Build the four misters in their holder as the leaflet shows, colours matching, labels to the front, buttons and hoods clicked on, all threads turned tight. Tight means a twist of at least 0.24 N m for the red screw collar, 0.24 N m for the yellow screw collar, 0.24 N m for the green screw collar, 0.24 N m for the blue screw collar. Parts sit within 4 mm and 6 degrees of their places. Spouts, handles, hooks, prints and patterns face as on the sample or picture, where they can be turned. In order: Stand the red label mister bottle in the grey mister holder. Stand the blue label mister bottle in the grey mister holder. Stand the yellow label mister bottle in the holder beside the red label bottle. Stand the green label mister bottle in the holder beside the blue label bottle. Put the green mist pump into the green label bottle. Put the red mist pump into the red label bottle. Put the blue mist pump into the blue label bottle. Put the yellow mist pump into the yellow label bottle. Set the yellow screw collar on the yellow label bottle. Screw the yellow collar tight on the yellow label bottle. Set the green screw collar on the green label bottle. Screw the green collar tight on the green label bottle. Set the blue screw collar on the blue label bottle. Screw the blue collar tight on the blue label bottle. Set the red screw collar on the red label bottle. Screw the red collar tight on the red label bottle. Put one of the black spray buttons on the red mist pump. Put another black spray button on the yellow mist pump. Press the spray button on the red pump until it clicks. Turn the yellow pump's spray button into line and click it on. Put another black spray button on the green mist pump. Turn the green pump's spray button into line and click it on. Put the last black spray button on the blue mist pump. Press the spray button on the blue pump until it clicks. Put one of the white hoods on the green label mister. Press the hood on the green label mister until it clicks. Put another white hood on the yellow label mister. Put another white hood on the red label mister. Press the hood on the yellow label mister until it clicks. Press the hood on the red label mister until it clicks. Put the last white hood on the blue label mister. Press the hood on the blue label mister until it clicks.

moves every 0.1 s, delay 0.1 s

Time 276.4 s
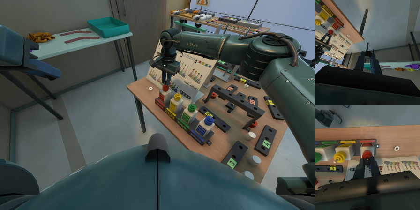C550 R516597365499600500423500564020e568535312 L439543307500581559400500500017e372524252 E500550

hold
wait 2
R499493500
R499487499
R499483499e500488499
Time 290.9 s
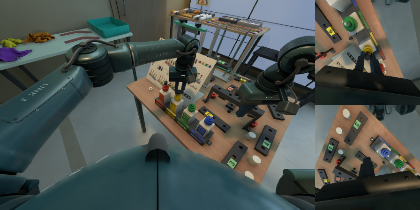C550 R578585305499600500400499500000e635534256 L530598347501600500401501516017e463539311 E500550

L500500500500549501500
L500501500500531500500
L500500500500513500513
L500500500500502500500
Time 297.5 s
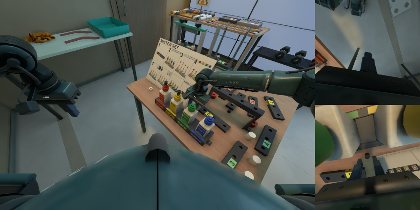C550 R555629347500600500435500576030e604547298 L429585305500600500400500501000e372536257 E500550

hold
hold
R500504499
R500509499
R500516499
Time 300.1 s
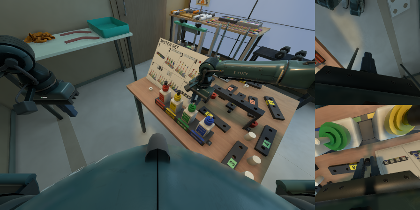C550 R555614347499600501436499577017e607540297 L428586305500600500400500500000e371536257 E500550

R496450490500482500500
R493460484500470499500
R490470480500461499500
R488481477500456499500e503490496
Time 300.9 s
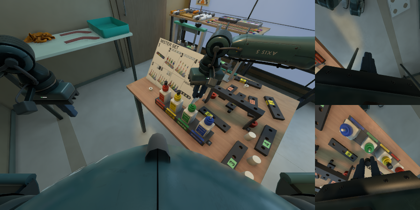C550 R548590333499600501400500491017e611529292 L428586305500600500400500500000e371536257 E500550

R496497490500480499500
R498499495500490499500
hold
hold
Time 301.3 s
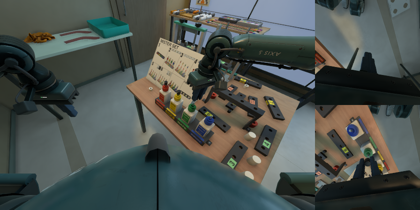C550 R546589329501600501406501465017e611529292 L428585305500600500400500500000e371536257 E500550

hold
R500506500
R499511500499501499500
R499515500
R499514500
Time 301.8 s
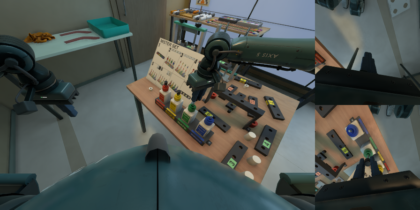C550 R546591329501600500406501466017e611530293 L428585305500600500400500500000e371536257 E500550

R499512500
R500509500
R500507500
R500505500
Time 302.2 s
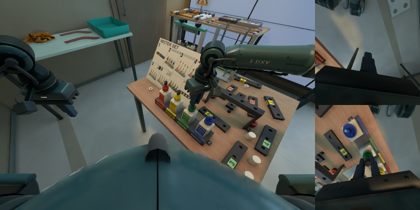C550 R545596329502600500406501466017e610532294 L428585305500600500400500500000e371536257 E500550

R500503500
hold
R500501500
hold
R500501500500500500513
hold
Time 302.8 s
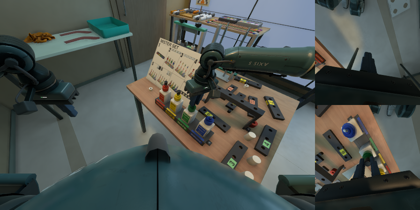C550 R545597329502600500406501466017e610533294 L428586305500600500400500500000e371536257 E500550

hold
hold
R500500500500503500500
R500500500500520500500e499495500
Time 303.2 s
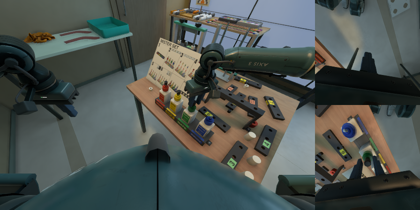C550 R545598329502600500406501466030e610533294 L428586305500600500400500500000e371536257 E500550

R500500500501539500500
R500499500501550500500
R500500500500552500500
R500500501499552501500
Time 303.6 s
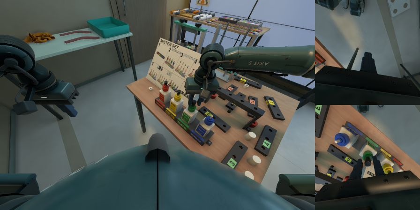C550 R546597329502600500401502513030e610531294 L428585305500600500400500500000e371536257 E500550

R500499500499551501500
R500499500499551500500e501495499
R500500500500548500500
R500500500500531500500
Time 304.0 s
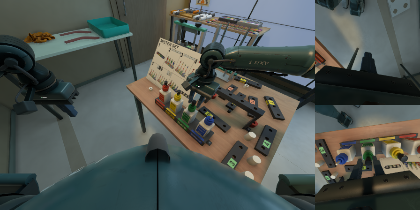C550 R546597329501600498435502576030e610531294 L428585305500600500400500500000e371536257 E500550

R500500500500512500500
hold
hold
R500500500500520500500
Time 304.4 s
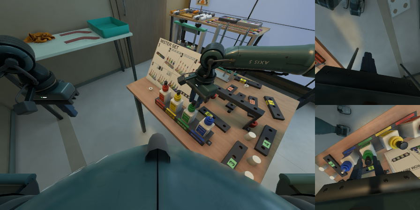C550 R545598329501600498459502591030e610531294 L428586305500600500400500500000e371536257 E500550

R500500500500540500500
R500500500500548499500
R500500500500549499500
R499500500500550500500e501497499
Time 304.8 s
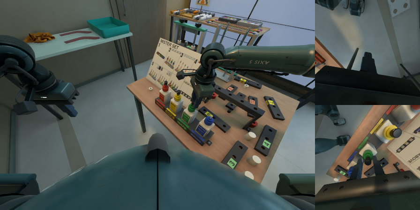C550 R545597329500600498502502600030e610531294 L428586305500600500400500500000e371536257 E500550

R499500500500549502500
R500500500500550501500
R500500500500550500500e500495499
R500500501500550500500
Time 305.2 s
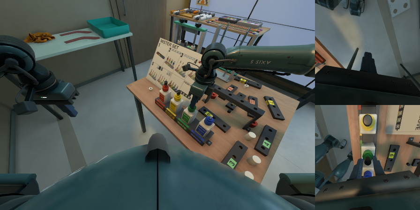C550 R545598329499600499568502574030e610530293 L428586305500600500400500500000e371536257 E500550

R499500501500549500500
R500500500499550500500
R500500499499550500500
R500500499500550500500
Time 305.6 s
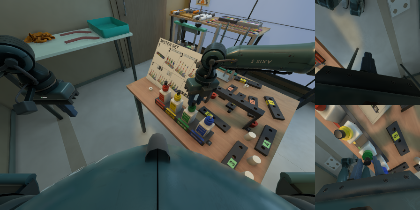C550 R545597329499600500599501511030e610529293 L428585305500600500400500500000e371536257 E500550

R500500500501549500500e500495499
R500500500501549501500
R500500500500546501500
R500500500499530501500
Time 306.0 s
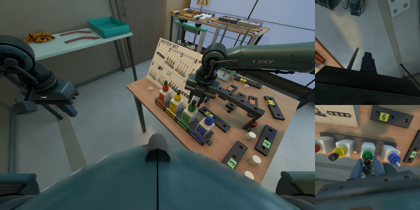C550 R545597329499600502582502443030e610528293 L428585305500600500400500500000e371536257 E500550

R500500501499512500500
hold
R500500500
hold
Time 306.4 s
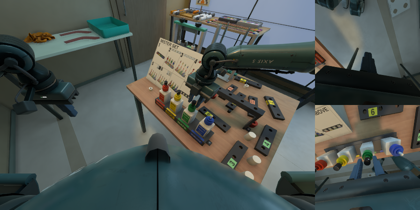C550 R545597329499600502564502423030e610528293 L428585305500600500400500500000e371536257 E500550

hold
R500500500500516500500
R500500500500532501500
R501500500499539501500e499496500
R501500500499537501480
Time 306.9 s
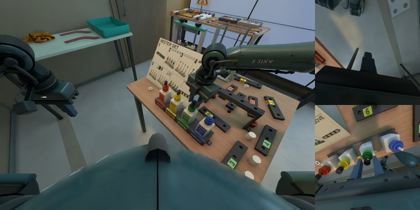C550 R545597329499600502546502411030e610528293 L428585305500600500400500500000e371536257 E500550

R500500500500524500500
R500500500500509500500
hold
R500500501500496500500
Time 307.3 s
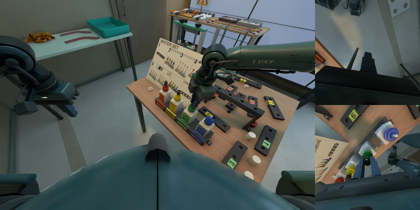C550 R545598329499600502512502401018e610527293 L428586305500600500400500500000e371536257 E500550

R500500500500480500500
R500500500501461499500
R500500500501451499500
R500500500501450499500e500501500
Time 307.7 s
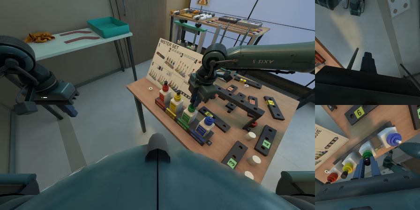C550 R545598329499600502539502408017e610528293 L428586305500600500400500500000e371536257 E500550

R500500500501450499500
R500500500501450499500
R500500500500449500500
R500500500499449500500e499501501
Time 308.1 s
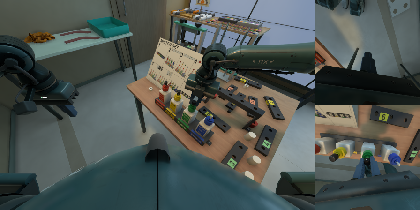C550 R545597329499600502590502457017e611528293 L428585305500600500400500500000e371536257 E500550

R500500499500449500500
R500500499501449500500
R500500500501449500500
R500500500500448500500e499501501
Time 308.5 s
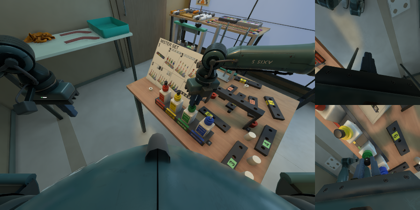C550 R545597329498600500596502529017e611529293 L428586305500600500400500500000e371536257 E500550

R500500500500448500500
R500500500501449500500
R501500500501450500500
R501500500500450499500e499500501
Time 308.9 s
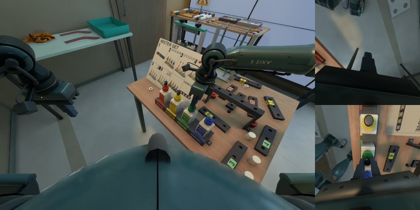C550 R545598329498600499551502586017e611531293 L428586305500600500400500500000e371536257 E500550

R500500500500450499500
R500500500500449500500
R500500500501449500500
R501500500501452499500e500499500
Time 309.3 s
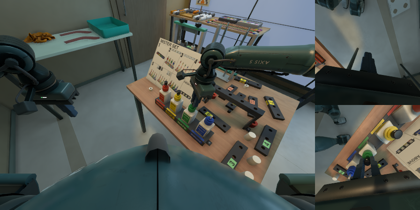C550 R546597329500600498481502598017e610531293 L428586305500600500400500500000e371536257 E500550

R500500500501469499500
R500500500500488500513
hold
hold
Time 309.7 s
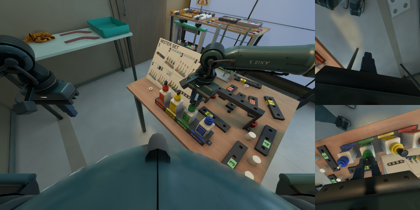C550 R546597329501600499439501579023e610531294 L428585305500600500400500500000e371536257 E500550

hold
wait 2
R500494500
R499488500501500500500
R499485500
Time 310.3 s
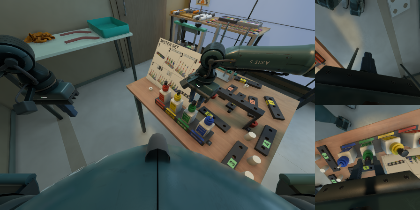C550 R546597329501600499439501579030e610531293 L428585305500600500400500500000e371536257 E500550

R499486500
R499491500
hold
hold
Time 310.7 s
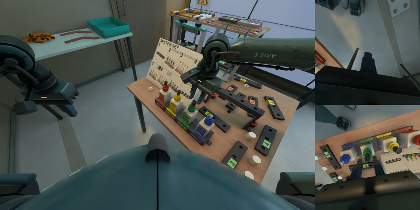C550 R545591329501600500439500579030e610528293 L428585305500600500400500500000e371536257 E500550

R500500500500500500470
hold
hold
hold
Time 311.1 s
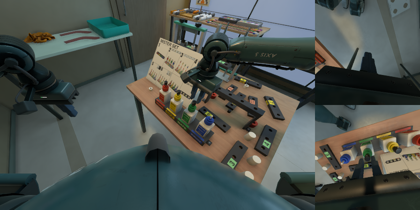C550 R545591329501600500439500579017e610528293 L428585305500600500400500500000e371536257 E500550

hold
hold
R500501500
R500503500
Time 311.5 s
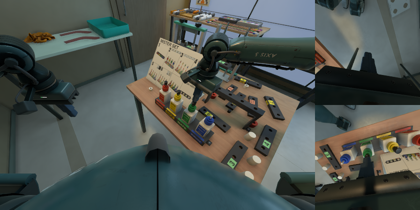C550 R545591329501600500439500579000e610528293 L428585305500600500400500500000e371536257 E500550

R500506500
R500507500
R500507500
hold
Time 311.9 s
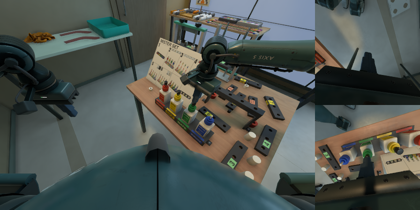C550 R545593329501600500439500579000e610529293 L428585305500600500400500500000e371536257 E500550

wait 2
R500508500
R500512500
R500516500
R501519500
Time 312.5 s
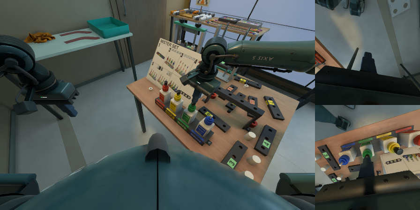C550 R545593330501600501439500579000e610530294 L428585305500600500400500500000e371536257 E500550

R501519499
R501519499
hold
hold
hold
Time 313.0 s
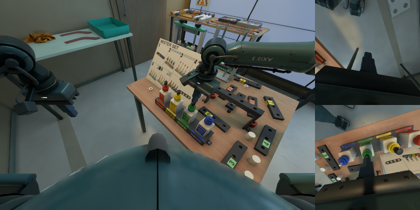C550 R545594330501600502439499579000e610530294 L428586306500600500400500500000e372537257 E500550

R501505499
R501492499
R504489497499497500500
R509491493500492500500
R518496487500486500500e517496484
